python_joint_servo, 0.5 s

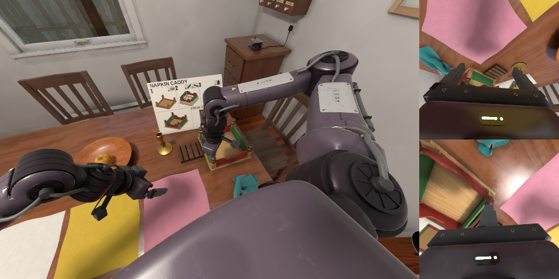R joints 102 59 -114 122 -75 -3 121, 387 -237 136, 0 0 -100, -51 86 -1, 0. L joints 74 44 -79 127 -72 -15 100, 388 30 184, 17 -39 -91, 92 39 0, 110. Torso joints 720. Base. Head -33 52. Camera 118 -42 674, 51 -33 -79, -54 -84 0
right.servo_j([1.772, 1.021, -1.993, 2.129, -1.304, -0.051, 2.119])
right.gripper.move(0.000)
left.servo_j([1.296, 0.773, -1.378, 2.211, -1.251, -0.255, 1.738])
left.gripper.move(0.110)
torso.move(0.720)
base.move(0.000, 0.000, 0.000)
head.move(-0.576, 0.908)

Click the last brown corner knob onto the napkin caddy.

right.servo_j([1.746, 1.016, -2.000, 2.108, -1.283, -0.061, 2.111])
